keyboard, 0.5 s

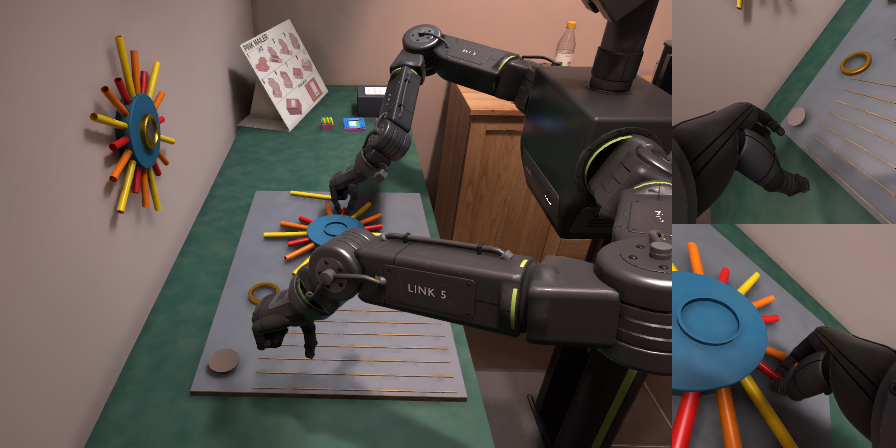R 18 602 982, 0 100 1, -98 0 21, 1, tips 13 29 105, 13 48 106, 6 37 55, -8 35 49, -18 34 45. L -70 521 487, 2 100 0, 95 -2 -32, 41, tips 13 -3 105, 13 -76 105, 5 -36 63, -8 -33 56, -18 -33 50. Base. Camera 635, 0 55 84, 100 0 0

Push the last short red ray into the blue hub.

R> r8 w1 q1 z9 thumb 0 -6 0 index 0 7 -1 middle 0 -1 3 ring 0 0 2 little 0 -1 2 L> a81 f45 w39 e21
